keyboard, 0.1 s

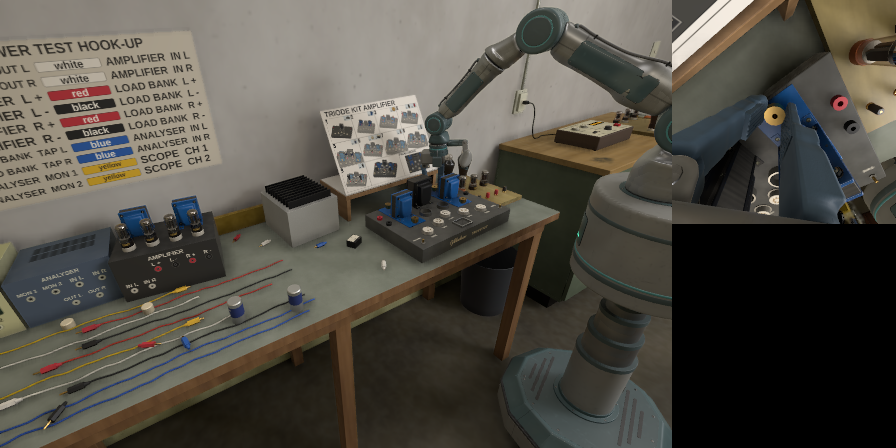R 357 532 1199, 6 100 -2, 94 -6 -34, 22. Base. Camera 589, -3 49 87, 100 7 0

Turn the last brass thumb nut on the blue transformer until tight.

> a1 s2 e11 x10
